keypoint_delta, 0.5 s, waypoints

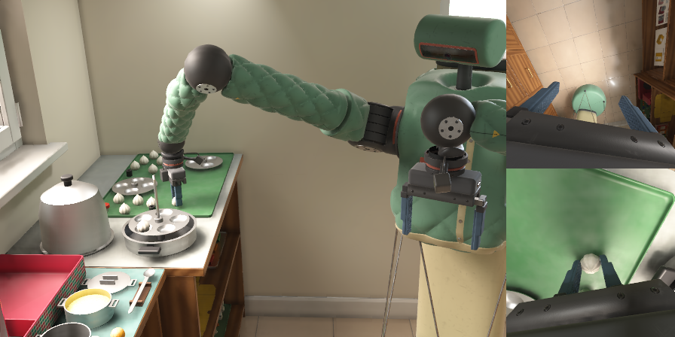R -289 805 1818, 0 100 0, 38 0 -93, 35. L 306 507 947, 0 100 0, -84 0 54, 110. Base. Camera 830, -2 36 93, 100 5 0

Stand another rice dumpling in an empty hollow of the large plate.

R499488500503500495498500505 L500500500 B500500500
